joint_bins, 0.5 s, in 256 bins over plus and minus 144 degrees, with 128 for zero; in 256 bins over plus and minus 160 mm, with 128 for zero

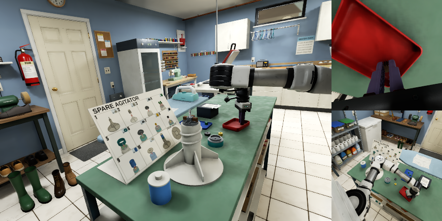R joints -38 95 102 116 91 77 -129, 658 -141 26, 1 0 -100, 78 -62 1, 10. Torso joints 682. Base. Camera 155 719 403, 80 -53 -29, -57 -81 -9

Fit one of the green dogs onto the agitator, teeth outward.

128 129 126 128 126 129 128 58 128 128 128 128
